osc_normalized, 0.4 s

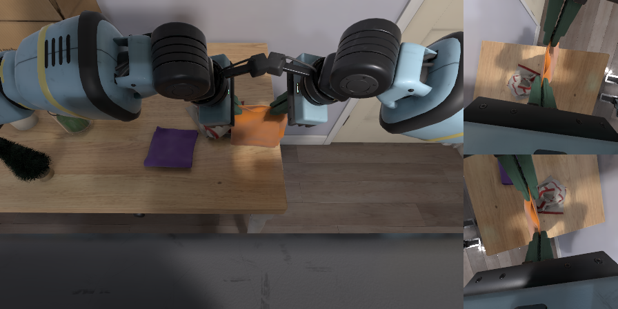R 499 -95 980, 41 34 -84, 90 0 44, 3. L 499 -9 980, 43 -35 -83, -89 0 -46, 3. Base. Head 0 58. Camera 164 0 1336, 53 0 -85, 0 -100 0

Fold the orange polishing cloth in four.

[0.075, 0.050, 0.277, 0.005, 0.212, -0.011, 1.00, 0.072, 0.048, 0.278, 0.005, 0.231, -0.002, 1.00, 0.000, 0.000, 0.000, 0.000, 0.000]
